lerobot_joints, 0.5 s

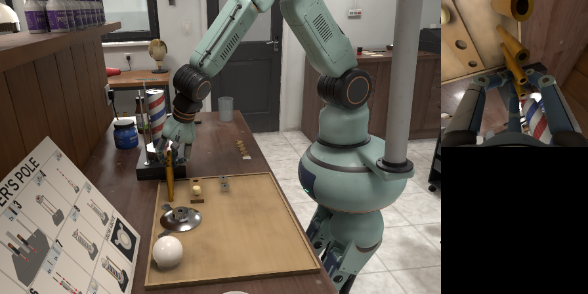R joints -17 26 109 -37 32 84, 522 83 84, 30 -22 -93, 74 -56 37, 10, tips 0 -13 147, 11 7 147, -11 6 146. Torso joints 314. Base. Camera 454 982 494, -8 -92 -39, -99 10 -3
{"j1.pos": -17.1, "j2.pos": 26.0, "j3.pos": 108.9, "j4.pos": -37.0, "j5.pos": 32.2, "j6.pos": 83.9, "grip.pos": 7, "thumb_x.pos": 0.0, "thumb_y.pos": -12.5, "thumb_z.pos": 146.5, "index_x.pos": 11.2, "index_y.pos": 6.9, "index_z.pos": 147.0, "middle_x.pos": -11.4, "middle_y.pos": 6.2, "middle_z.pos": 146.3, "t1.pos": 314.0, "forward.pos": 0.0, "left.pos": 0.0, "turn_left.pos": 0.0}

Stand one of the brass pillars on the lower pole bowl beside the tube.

{"j1.pos": -17.0, "j2.pos": 23.0, "j3.pos": 108.2, "j4.pos": -33.1, "j5.pos": 34.9, "j6.pos": 77.9, "grip.pos": 0, "thumb_x.pos": 0.0, "thumb_y.pos": 3.0, "thumb_z.pos": 138.1, "index_x.pos": -8.6, "index_y.pos": -5.0, "index_z.pos": 133.2, "middle_x.pos": 7.1, "middle_y.pos": -3.7, "middle_z.pos": 133.9, "t1.pos": 314.1, "forward.pos": 0.0, "left.pos": 0.1, "turn_left.pos": 0.0}
